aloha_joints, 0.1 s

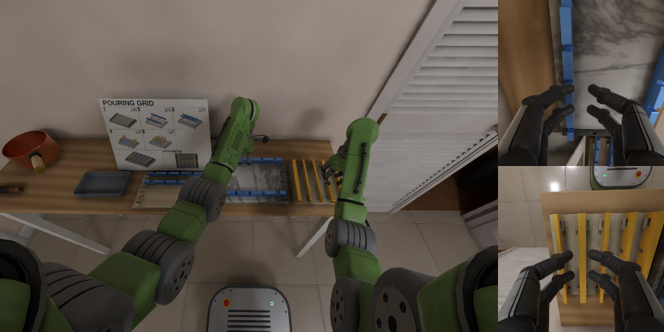R joints 16 7 43 67 69 -158 -37, 529 -325 67, 1 0 -100, 0 100 0, 22, tips 18 -19 146, 18 19 146, -18 19 146, -18 -19 147. L joints -18 35 27 43 131 132 149, 622 22 65, 1 1 -100, -100 1 0, 19, tips 18 17 146, 18 -17 146, -18 -17 146, -18 18 146. Torso joints 755. Base. Camera 109 -1 713, 60 1 -80, 1 -100 0
[-0.318, 0.610, 0.470, 0.748, 2.286, 2.301, 2.603, 0.15, 0.018, 0.017, 0.146, 0.018, -0.017, 0.146, -0.018, -0.017, 0.146, -0.018, 0.018, 0.146, 0.275, 0.122, 0.753, 1.166, 1.198, -2.758, -0.647, 0.17, 0.018, -0.019, 0.146, 0.018, 0.019, 0.146, -0.018, 0.019, 0.146, -0.018, -0.019, 0.147, 0.755, 0.000, 0.000, 0.000]

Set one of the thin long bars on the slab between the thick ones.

[-0.256, 0.430, 0.625, 0.833, 2.198, 2.425, 2.454, 0.18, 0.018, 0.019, 0.146, 0.018, -0.019, 0.147, -0.018, -0.019, 0.147, -0.018, 0.018, 0.146, 0.274, 0.123, 0.751, 1.167, 1.196, -2.756, -0.648, 0.18, 0.018, -0.019, 0.147, 0.018, 0.019, 0.146, -0.018, 0.019, 0.146, -0.018, -0.019, 0.146, 0.756, 0.000, 0.000, 0.000]
